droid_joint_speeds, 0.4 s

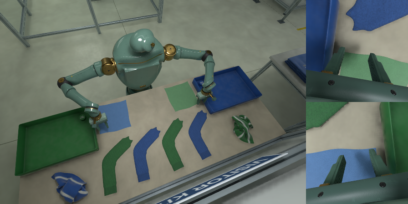R joints 28 85 -17 125 99 -88 61, 462 -400 86, 36 2 -93, 5 -100 -1, 50. L joints 86 75 -72 108 112 -101 65, 502 402 85, 17 0 -99, 0 -100 0, 50. Torso joints 227. Base. Camera 850 -190 1094, -42 19 -89, 33 94 4

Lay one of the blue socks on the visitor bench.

[1.18, -0.91, -0.79, -0.32, 0.56, -1.32, 0.56, 0.54, 0.01, 0.00, 0.00, 0.01, 0.01, -0.01, 0.01, 0.54, -0.002, 0.000, 0.000, 0.000]
